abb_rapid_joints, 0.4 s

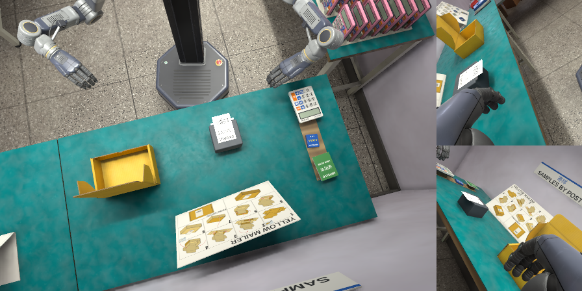R joints 98 38 -55 103 98 -97 -58, 368 -329 948, 26 34 -90, 56 71 43, 45, tips 15 17 125, 21 77 125, 4 77 125, -12 78 122, -27 80 110. L joints 98 65 -70 84 100 -101 -80, 331 453 905, 0 -1 -100, -39 92 -1, 96, tips 15 23 117, 21 -116 118, 4 -117 119, -12 -117 115, -28 -114 95. Torso joints 540. Base. Camera 837 187 1937, -19 0 -98, 0 100 0
T_ROB_R: MoveAbsJ [98.3,38.1,-55.4,102.8,98.1,-96.8,-58.2], vmax, fine, tool0;
T_ROB_R: g_MoveTo 45.5;
T_ROB_R: Set_thumb [15.3,16.9,124.8];
T_ROB_R: Set_index [20.6,77.3,125.3];
T_ROB_R: Set_middle [4.0,77.5,125.3];
T_ROB_R: Set_ring [-12.4,78.4,121.7];
T_ROB_R: Set_little [-27.2,80.3,109.6];
T_ROB_L: MoveAbsJ [97.7,64.5,-70.4,84.1,100.0,-101.0,-79.9], vmax, fine, tool0;
T_ROB_L: g_MoveTo 96.0;
T_ROB_L: Set_thumb [15.3,23.1,116.8];
T_ROB_L: Set_index [20.9,-116.1,117.8];
T_ROB_L: Set_middle [4.1,-116.6,119.1];
T_ROB_L: Set_ring [-12.3,-117.4,115.4];
T_ROB_L: Set_little [-28.2,-114.0,95.2];
Set_torso [540.1];
Set_base [0.0,0.0,0.0];

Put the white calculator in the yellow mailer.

T_ROB_R: MoveAbsJ [98.3,38.1,-55.4,102.7,98.2,-96.9,-58.3], vmax, fine, tool0;
T_ROB_R: Set_thumb [15.3,17.4,124.5];
T_ROB_R: Set_index [20.5,77.5,125.3];
T_ROB_R: Set_middle [3.9,77.0,125.0];
T_ROB_R: Set_ring [-12.4,78.2,121.6];
T_ROB_R: Set_little [-27.3,80.3,109.5];
T_ROB_L: MoveAbsJ [97.8,64.5,-70.4,84.4,100.0,-101.0,-79.8], vmax, fine, tool0;
T_ROB_L: Set_thumb [15.3,22.6,117.1];
T_ROB_L: Set_index [20.9,-116.1,117.7];
T_ROB_L: Set_middle [4.1,-117.3,119.1];
T_ROB_L: Set_ring [-12.3,-116.7,115.9];
T_ROB_L: Set_little [-28.2,-114.1,95.2];
Set_base [27.6,94.6,-3.5];
